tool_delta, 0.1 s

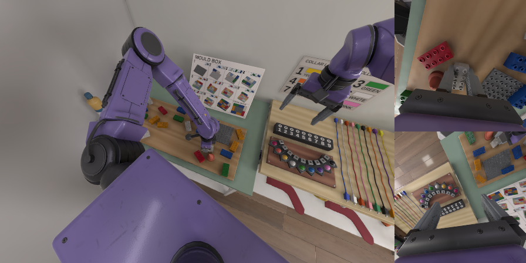R 344 349 283, 0 100 0, -79 0 62, 94. L 46 673 299, 0 100 0, 10 0 99, 31. Base. Head 38 59. Camera 704, 0 86 51, 100 0 0

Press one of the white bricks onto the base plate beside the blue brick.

R500500500 L500500498500500500470 B500500500
